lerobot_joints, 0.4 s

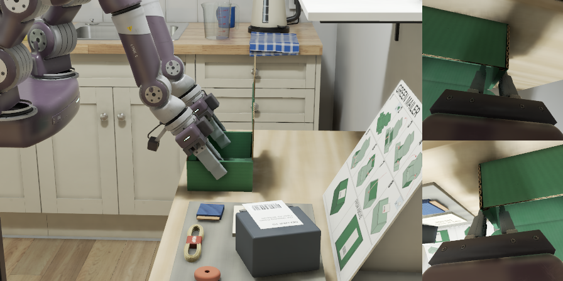R joints 2 23 38 101 -4 -20 2, 536 -200 853, 61 1 -79, -1 100 0, 30. L joints -26 31 30 97 53 -19 -30, 535 22 852, 60 -1 -80, 1 100 -1, 30. Torso joints 660. Base. Camera 624 -1667 1380, -7 95 -30, 100 7 -1
{"right_j1.pos": 1.9, "right_j2.pos": 22.9, "right_j3.pos": 37.6, "right_j4.pos": 101.2, "right_j5.pos": -4.2, "right_j6.pos": -19.8, "right_j7.pos": 2.1, "right_grip.pos": 32, "left_j1.pos": -26.0, "left_j2.pos": 30.6, "left_j3.pos": 29.8, "left_j4.pos": 96.6, "left_j5.pos": 52.6, "left_j6.pos": -19.0, "left_j7.pos": -30.0, "left_grip.pos": 32, "t1.pos": 659.6, "forward.pos": 0.0, "left.pos": 0.0, "turn_left.pos": 0.0}

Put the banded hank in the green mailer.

{"right_j1.pos": 2.0, "right_j2.pos": 10.7, "right_j3.pos": 36.4, "right_j4.pos": 111.2, "right_j5.pos": -5.3, "right_j6.pos": -16.9, "right_j7.pos": 3.2, "right_grip.pos": 32, "left_j1.pos": -28.7, "left_j2.pos": 21.4, "left_j3.pos": 25.2, "left_j4.pos": 108.6, "left_j5.pos": 60.9, "left_j6.pos": -19.4, "left_j7.pos": -36.3, "left_grip.pos": 32, "t1.pos": 660.3, "forward.pos": -0.4, "left.pos": 0.0, "turn_left.pos": 0.0}
